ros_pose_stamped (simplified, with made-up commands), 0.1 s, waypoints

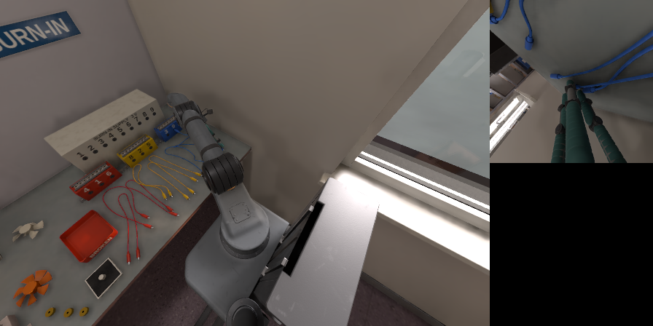R 443 -309 24, -75 -9 -66, 65 7 -75, 24. Base. Camera -18 110 725, 33 -47 -82, -82 -58 0
pose: {position: {x: 0.4428, y: -0.3085, z: 0.0235}, orientation: {x: -0.607, y: -0.678, z: 0.310, w: 0.274}}
gripper: {position: 0.0240}
base: {forward: 0.0000, left: 0.0000, turn_left: 0.000}

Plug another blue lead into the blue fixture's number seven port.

pose: {position: {x: 0.4449, y: -0.3046, z: 0.0196}, orientation: {x: -0.602, y: -0.681, z: 0.311, w: 0.277}}
gripper: {position: 0.0200}
base: {forward: 0.0000, left: 0.0002, turn_left: 0.000}
